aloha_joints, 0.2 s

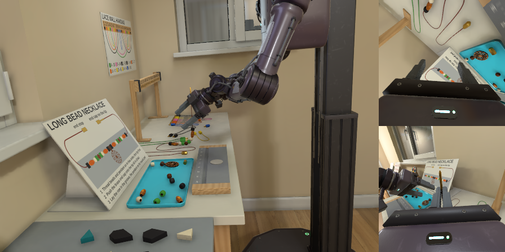R joints -28 49 -15 107 -2 32 -150, 431 -175 216, 71 71 1, 71 -71 -1, 4. L joints 25 18 -87 99 63 -61 64, 467 -25 157, 78 -6 -62, -35 78 -51, 79. Torso joints 835. Base. Camera 305 1141 417, 11 -96 -24, -99 -9 -8
[0.440, 0.308, -1.511, 1.723, 1.092, -1.070, 1.111, 0.72, -0.491, 0.858, -0.269, 1.867, -0.039, 0.562, -2.611, 0.03, 0.835, 0.000, 0.000, 0.000]

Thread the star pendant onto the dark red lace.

[0.343, 0.293, -1.302, 1.702, 0.930, -1.170, 1.238, 0.72, -0.491, 0.858, -0.269, 1.867, -0.039, 0.563, -2.611, 0.00, 0.835, 0.000, 0.000, 0.000]
